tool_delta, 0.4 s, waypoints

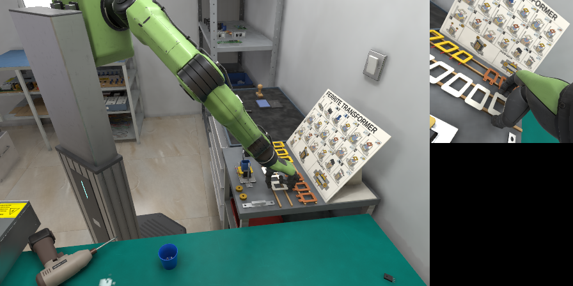R 223 638 717, 0 100 4, 99 0 11, 52, tips 15 14 124, 24 81 126, 6 81 125, -10 38 61. Base. Camera 1519, 0 54 84, 100 1 0

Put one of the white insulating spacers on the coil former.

R576469445497482505486t500509499i500495500m499495499r500500500 B500500500
